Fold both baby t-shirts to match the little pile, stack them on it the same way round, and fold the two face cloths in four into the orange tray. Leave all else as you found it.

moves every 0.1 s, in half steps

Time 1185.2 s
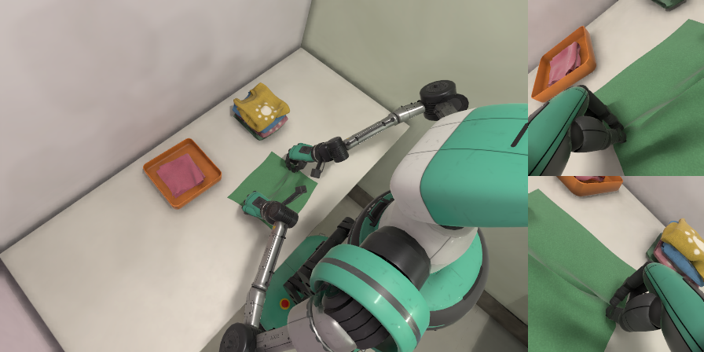C562 R546744385496600494415500553000t516543624i516558625m506544570r490540562l479539555e643665406 L514743346507600504573498431000t515458626i516445626m506457568r490460561l479461555e504694244

R501508501t503530484m500500497r500500497 Lm500500497l500500498
Rm500500497r500500497l500500498 Lm500500497r500499497l500499498
Rm500500497l500500498 Lm500500497l500499498
Rm500500497r500501497l500500498 Lr500499498
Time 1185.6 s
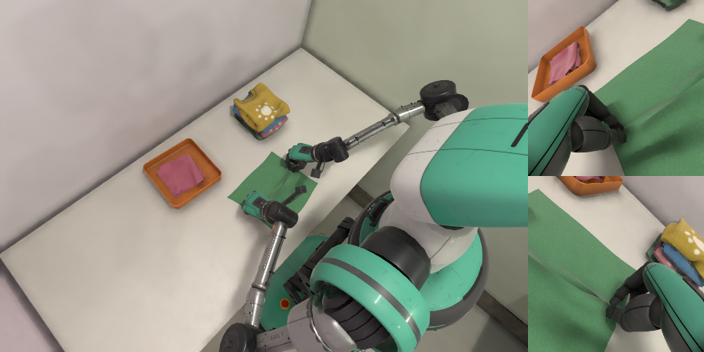C562 R546744385496600494415500553000t516543624i516558625m506544566r491540559l479540553e643665406 L514743346507600504573498431000t515459626i516445626m507457565r490459558l478460552e504694244

R503506500m500500497l500501498 Lm500499498r500499498l500499499
Rm500500497r499501498 Ll500499499
Rm500501498r499501499 Lm500499499r500499499
R501508501l500501499 Lr500499499l500499499
Rm500501499r500502499
Rl500501500
R501506501
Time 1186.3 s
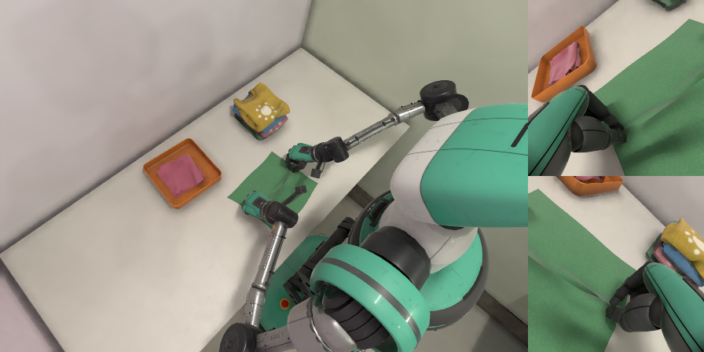C562 R546744385496600494415500553000t516543624i516558625m507545563r490543556l478542551e643665406 L514743346507600504573498431000t515459626i516445626m507455563r490457556l478458551e504694244

hold
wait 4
R500500500 L501502499
R500494500 L500494500
R499484499 L500486500499500501500
